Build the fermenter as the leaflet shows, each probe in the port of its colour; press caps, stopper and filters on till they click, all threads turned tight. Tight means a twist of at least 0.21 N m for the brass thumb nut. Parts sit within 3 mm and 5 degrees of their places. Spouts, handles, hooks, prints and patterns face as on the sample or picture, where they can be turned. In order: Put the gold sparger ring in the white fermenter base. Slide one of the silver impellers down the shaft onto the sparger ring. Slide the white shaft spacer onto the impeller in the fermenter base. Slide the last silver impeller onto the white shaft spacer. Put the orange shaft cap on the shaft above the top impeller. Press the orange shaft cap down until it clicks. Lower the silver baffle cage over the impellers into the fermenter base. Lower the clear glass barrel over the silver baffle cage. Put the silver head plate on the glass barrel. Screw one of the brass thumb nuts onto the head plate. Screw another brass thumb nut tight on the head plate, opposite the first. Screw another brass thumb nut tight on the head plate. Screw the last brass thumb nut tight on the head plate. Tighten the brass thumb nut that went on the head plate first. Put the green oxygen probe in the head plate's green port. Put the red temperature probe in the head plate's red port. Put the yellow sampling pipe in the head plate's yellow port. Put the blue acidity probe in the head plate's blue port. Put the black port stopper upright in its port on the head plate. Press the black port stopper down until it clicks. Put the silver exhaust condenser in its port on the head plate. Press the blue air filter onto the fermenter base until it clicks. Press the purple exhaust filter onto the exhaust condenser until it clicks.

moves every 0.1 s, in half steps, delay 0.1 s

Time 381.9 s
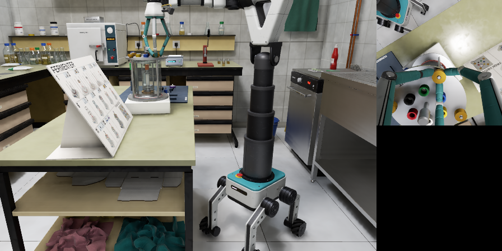C518 R470516561500600500409500459022t500482698i515508699m486509699e470450649

R504496499500648500500
R504498499500648500500
R504498499500648500500
R504498499500648500500e500500503
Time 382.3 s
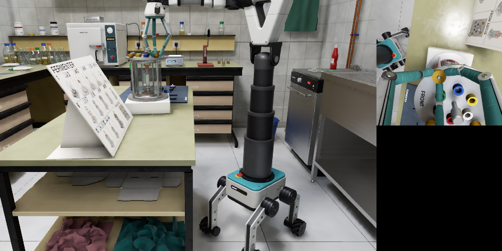C518 R470516561500600500408500539022t500482698i515509699m485509699e470450649

R504496499500648500500
R504496499500648500500
R504498499500648500500
R504498499500648500500
